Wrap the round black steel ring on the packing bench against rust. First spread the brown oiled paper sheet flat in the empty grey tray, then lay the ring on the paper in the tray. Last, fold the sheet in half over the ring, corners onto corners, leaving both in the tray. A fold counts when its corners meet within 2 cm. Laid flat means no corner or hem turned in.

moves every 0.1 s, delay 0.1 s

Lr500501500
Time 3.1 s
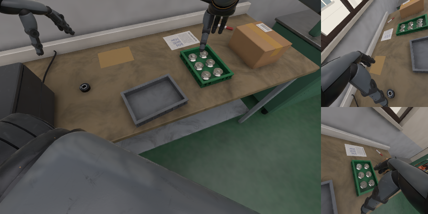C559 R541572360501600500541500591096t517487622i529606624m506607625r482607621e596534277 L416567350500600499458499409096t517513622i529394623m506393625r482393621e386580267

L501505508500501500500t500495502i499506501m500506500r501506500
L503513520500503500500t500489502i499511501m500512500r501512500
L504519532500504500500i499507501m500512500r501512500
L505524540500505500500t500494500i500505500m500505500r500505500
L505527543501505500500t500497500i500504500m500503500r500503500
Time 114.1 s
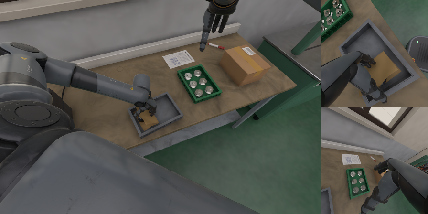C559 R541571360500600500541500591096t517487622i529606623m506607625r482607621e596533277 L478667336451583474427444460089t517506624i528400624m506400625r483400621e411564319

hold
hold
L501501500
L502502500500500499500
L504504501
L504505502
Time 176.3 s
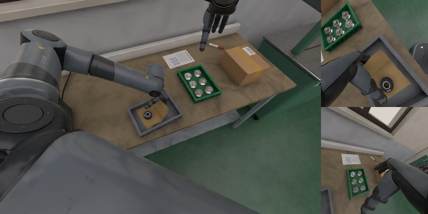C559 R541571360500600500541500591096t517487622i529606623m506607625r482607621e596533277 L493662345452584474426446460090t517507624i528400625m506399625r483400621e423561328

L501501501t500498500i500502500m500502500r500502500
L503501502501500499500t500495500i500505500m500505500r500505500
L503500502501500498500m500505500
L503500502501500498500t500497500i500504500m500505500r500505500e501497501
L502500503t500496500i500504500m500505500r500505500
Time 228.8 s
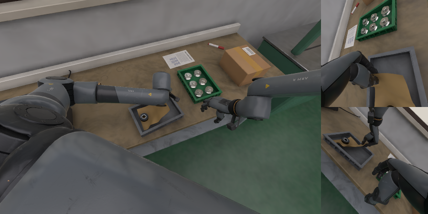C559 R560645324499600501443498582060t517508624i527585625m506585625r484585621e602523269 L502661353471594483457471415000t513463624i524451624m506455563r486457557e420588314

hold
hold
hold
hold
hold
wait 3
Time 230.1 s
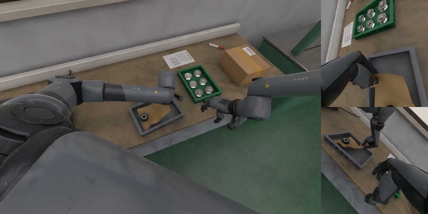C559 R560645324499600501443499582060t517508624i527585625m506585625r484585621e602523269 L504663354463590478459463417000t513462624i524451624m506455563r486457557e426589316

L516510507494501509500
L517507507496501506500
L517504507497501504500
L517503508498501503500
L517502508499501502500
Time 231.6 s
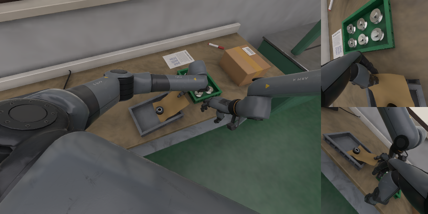C559 R560645324499600501443499582060t517508624i527585625m506585625r484585621e601523269 L530666366449581470463449422000t513462624i524451624m506455563r486457557e467589322

L501499500
hold
hold
L502499501502498501500
L505497502503495502500
L508496503504494502500
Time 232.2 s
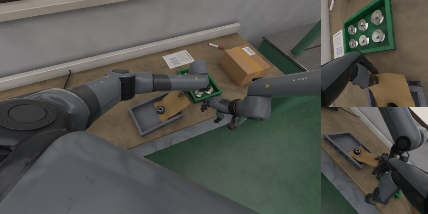C559 R560645324499600501443499582060t517508624i527585625m506585625r484585621e602523269 L531665366449581471465449421000t513462624i524451624m506455563r486457557e469588322

L509495504505493502500
L509495504505492503500
L508495504505492503500
L507495503504494502500
L505497502503496501500
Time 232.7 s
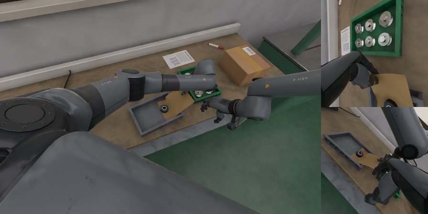C559 R560645324499600501443499582060t517508624i527585625m506585625r484585621e602523269 L535663368449581470478455413000t513462624i524451624m506455563r486457557e477587320

hold
hold
hold
L500499500
L500498500
L497495498502499497500
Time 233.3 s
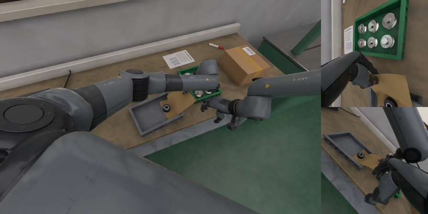C559 R560645324499600501443499582060t517508624i527585625m506585625r484585621e602523269 L536662369449581471482457412000t513462624i524451624m506455563r486457557e479586319

L494491496505498493500e469502511
L490487494507498490500e459504511
L487486493507499489500
L486487492507499488500
L486490492507499488500
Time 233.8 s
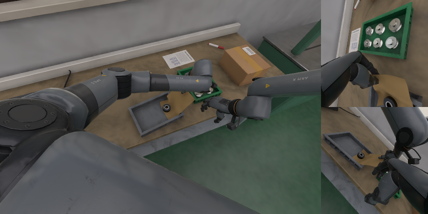C559 R560645324499600501443499582060t517508624i527585625m506585625r484585621e602522269 L533657367461590478479468407000t513462624i524451624m506455563r486457557e463588323

L485492492507500487500
L486494492506500488500
L488497493504500491500
L492499495503500494500
L496500498502500497500
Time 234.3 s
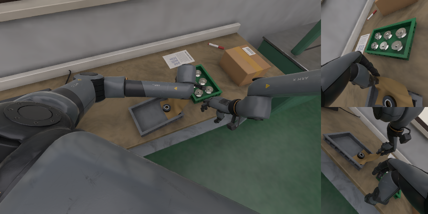C559 R560645324499600501443498582060t517508624i527585625m506585625r484585621e602523269 L526653364482598490475486404000t513462624i524452624m506455563r486457557e441591321

hold
hold
hold
hold
hold
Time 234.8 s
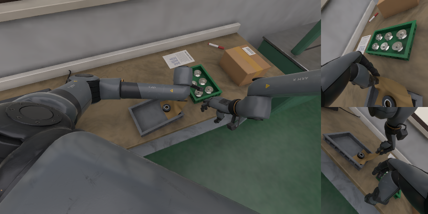C559 R559645324499600501443498582060t517508624i527585625m506585625r484585621e601523269 L525653363485599492474488404000t513462624i524452624m506455563r486457557e439591320

hold
hold
hold
hold
hold
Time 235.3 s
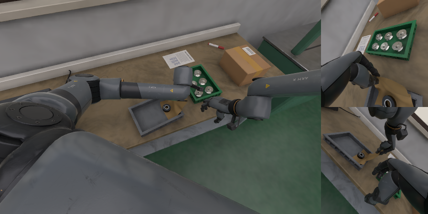C559 R560645324499600501443498582060t517508624i527585625m506585625r484585621e601523269 L525653363485599492474488404000t513462624i524452624m506455563r486457557e439591320

hold
hold
hold
hold
hold
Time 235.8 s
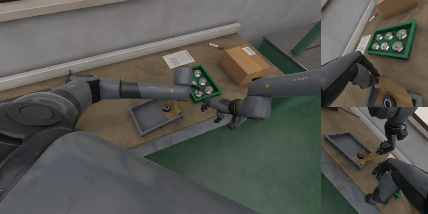C559 R560645324499600501443498582060t517508624i527585625m506585625r484585621e602523269 L525653363485599492474488404000t513462624i524452624m506455563r486457557e439591320

hold
hold
hold
hold
hold
hold
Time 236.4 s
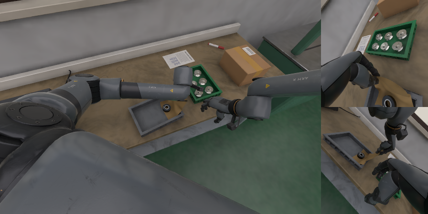C559 R560645324499600501443498582060t517508624i527585625m506585625r484585621e602523269 L525653363485599492474488404000t513462624i524452624m506455563r486457557e439591320

hold
hold
hold
hold
hold
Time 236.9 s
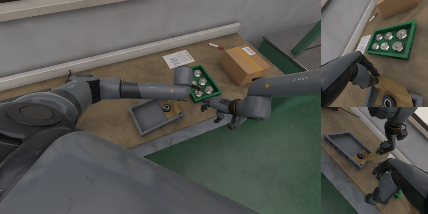C559 R560645324499600501443498582060t517508624i527585625m506585625r484585621e602523269 L525653363485599492474488404000t513462624i524452624m506455563r486457557e439591320

hold
hold
hold
hold
hold
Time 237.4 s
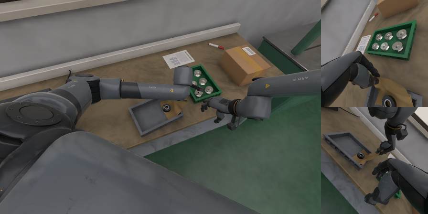C559 R560645324499600501443498582060t517508624i527585625m506585625r484585621e602523269 L525653363485599492474488404000t513462624i524452624m506455563r486457557e439591320

hold
hold
hold
hold
hold
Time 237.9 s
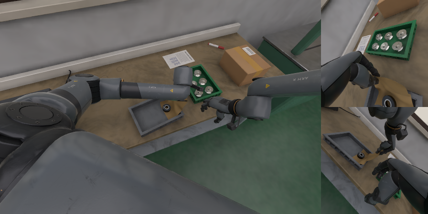C559 R560645324499600501443498582060t517508624i527585625m506585625r484585621e602523269 L525653363485599492474488404000t513462624i524452624m506455563r486457557e439591320

hold
hold
hold
hold
hold
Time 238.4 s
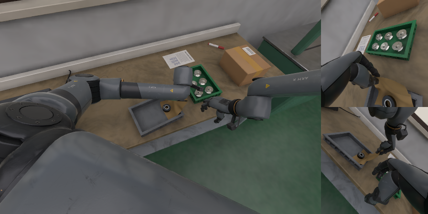C559 R560645324499600501443498582060t517508624i527585625m506585625r484585621e602523269 L525653363485599492474488404000t513462624i524451624m506455563r486457557e439591320

hold
hold
hold
hold
L500500499499500500500t504489497i499510496m500500501r500501501
L500499499t503509501i501488503m500501505r500502504
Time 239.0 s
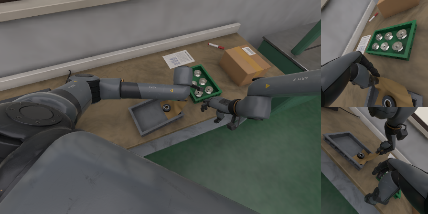C559 R560645324499600501443498582060t517508624i527585625m506585625r484585621e602523269 L525653363485599492474488404000t513462624i524451624m506455563r486457557e439591320

Lt503531501i503468503m500501510r500500506
L500499500t503536500i504456501m500500508r500502508
L500494500t501529498m500500506
L499488500i502482496r500501504
L497481498501496499500
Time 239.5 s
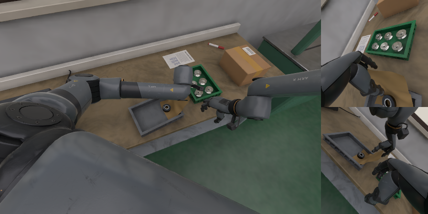C559 R560645324499600501443499582060t517508624i527585625m506585625r484585621e602523269 L525652363485598491474487404045t516496625i527413627m506456573r487460565e439591320

L495476496503491497500
L491477494503488496500e490497499
L487481492503487496500
L487488489504487496500
L489495489503489497500
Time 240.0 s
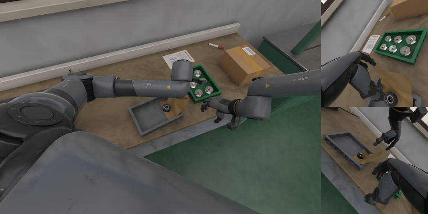C559 R560645324499600501443498582060t517508624i527585625m506585625r484585621e601523269 L522640361492599493490493401054t516502623i528406625m506456575r487459567e434590320

L494499493502494498500
hold
hold
L501500500
L500501500500499500500t501496500i500503500
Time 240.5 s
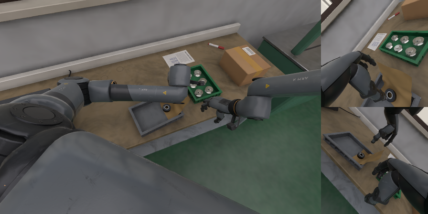C559 R560645324499600501443498582060t517508624i527585625m506585625r484585621e602523269 L519639358496600496500496400054t516502623i528406625m506456575r487459567e431591317

L496506498501493497500t500490500i499509500
L493512495502486495500t500487500i499513500
L491515494503483493500t500487500i499512500
L491515495503483493500t500493500
L491515495503483493500r500500499e498511489
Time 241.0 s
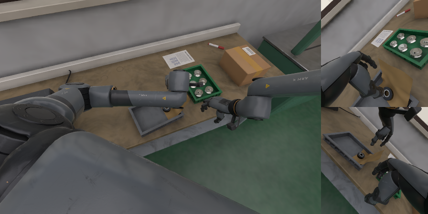C559 R560645324499600501443498582060t517508624i527585625m506585625r484585621e602523269 L517644356503600499518498402035t517489623i527419625m506456575r487459567e431596313

L492515495503483493500t500501500i500502500r500501500
L492515495504483494500t500498500i500504500
L493516495504483494500t500497500
L495516496503485494500t500496500i500503500
L497517497502488495500i500503500r500499500
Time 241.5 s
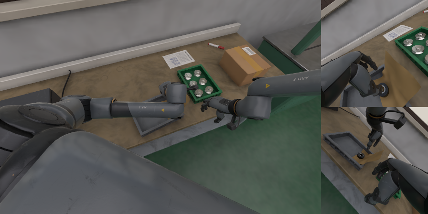C559 R560645324499600501443499582060t517508624i527585625m506585625r484585621e602522269 L512652354514599508548500413028t517485623i526425625m506456575r487460567e430602306

L499522500501493497500t500492499i499508498m500500498r500499498
L502526501t500499500i500501500m500500501r500499500e505504497
L504525502i500497500m500500501e506502500
L504521503r500500501
L502512501
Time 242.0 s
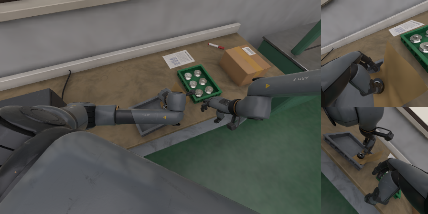C559 R560645324499600501443499582060t517508624i527585625m506585625r484585621e602522269 L513664354517598512558499419022t517481623i526428625m506456575r487459566e433606303

L501503500
hold
hold
L502504501
L504509503
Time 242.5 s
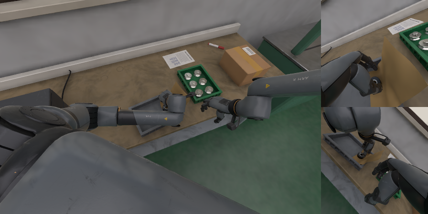C559 R560645324499600501443498582060t517508624i527585625m506585625r484585621e602523269 L513668354517598512558499419024t517482623i526426624m506456575r487459567e435607303

L505511503
L504510503
L504509502
L503509501
L501508501
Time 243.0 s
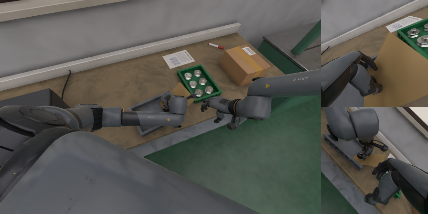C559 R560645324499600501443498582060t517508624i527585625m506585625r484585621e602522269 L516673356517598511558499419024t517482623i526426624m506456575r487459567e438608302

L501507501
L502506501
L501505500
L500503500i500500501
hold
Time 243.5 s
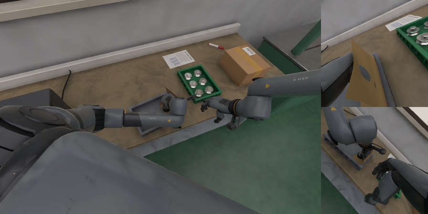C559 R560645324499600501443498582060t517508624i527585625m506585625r484585621e602523269 L516676356517598512558499419024t517482623i526426624m506456575r487459567e440609302

hold
hold
L501503501
L501504501
L501504500
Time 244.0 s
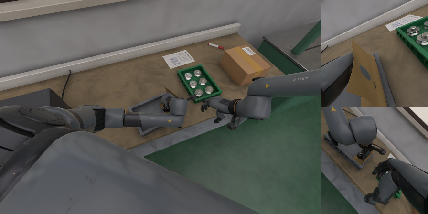C559 R560645324499600501443498582060t517508624i527585625m506585625r484585621e602523269 L516677356517598512558500419024t517482623i526426625m506456575r487459567e440609302

L501504500
hold
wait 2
L500500501500500500500i500501499
Lt500499500
hold
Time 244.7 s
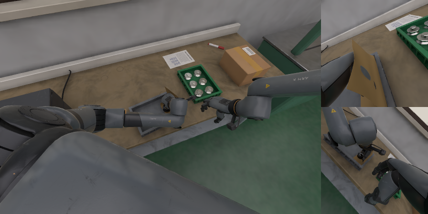C559 R560645324499600501443498582060t517508624i527585625m506585625r484585621e602523269 L516677356517598512558500419024t517482623i526426625m506456575r487459567e440609302

hold
hold
L501502499500501500500t500505500i500495500
L501503499t500512500i501488500
L500503499499501500500t500520500i502480500
L500503500499501500500t501528499i503472499
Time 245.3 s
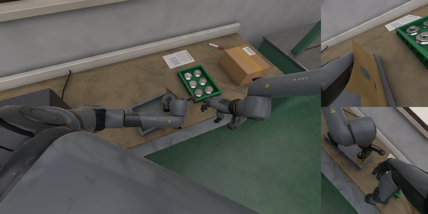C559 R560645324499600501443498582060t517508624i527585625m506585625r484585621e602523269 L517677356517598512558500418029t517485623i526423624m506456575r487459567e440609302

L500503501500501500500t501530497i504465496
L500503501500501500500t501534494i504462494
Lt500527492i502483496
L500500500500501500500t499501499i499506502
Lt499486505i499510504
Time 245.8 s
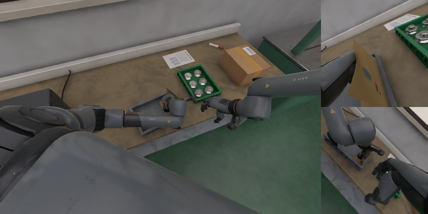C560 R560645324499600501443499582060t517508624i527585625m506585625r484585621e601522269 L516678356517598512557500418081t518520619i530388621m506456575r487459567e440609301

R500500499 Lt499477506i499514505m500500497r500500497
L499500499500501500500t499484503i499509503
Lt500492500i500506502m500500497r500500497
Lt500500499m500500497r500500497
Lr500500498
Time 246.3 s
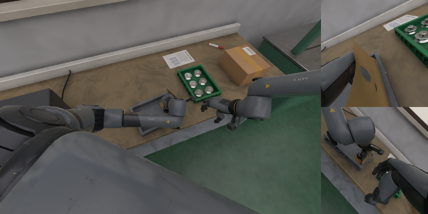C559 R560645324499600501443498582060t517508624i527585625m506585625r484585621e602523269 L516678356518598512555500417054t517499624i528400626m506456572r487459563e439609302

Lt499500500m500500499r500500499
Lm500500501r500500501
L500501500500501500500m500500502r500500502
Lt500501500r500500502
Lm500500502r500500502
Li500500499
hold
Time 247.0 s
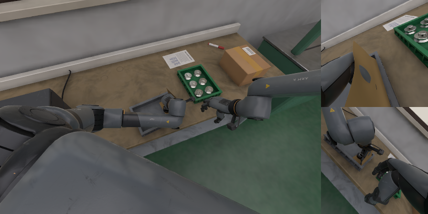C559 R560645324499600501443498582060t517508624i527585625m506585625r484585621e602523269 L516678356518598511555500416055t517499624i528400626m506456572r487459564e439609302

hold
L498501499
L494501497r500500501
L489502495m500500501
L483503492
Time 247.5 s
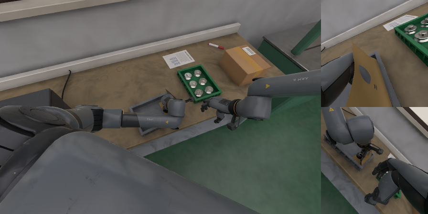C559 R560645324499600501443498582060t517508624i527585625m506585625r484585621e601523269 L515678356518598511554500416053t517500624i528403626m506456573r487459565e438609301

L478503490
L475504488
L473506488
L472506488
L472507487
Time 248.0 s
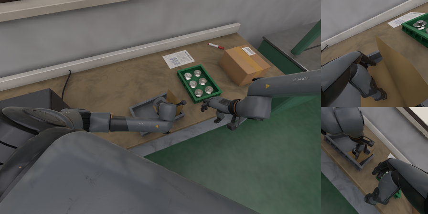C559 R560645324499600501443498582060t517508624i527585625m506585625r484585621e602523269 L504678351519598511554499416055t520502624i528404626m506456574r487459566e427608297

L472507487
L471508487500500502500
L470508487
L471509487
L473509488
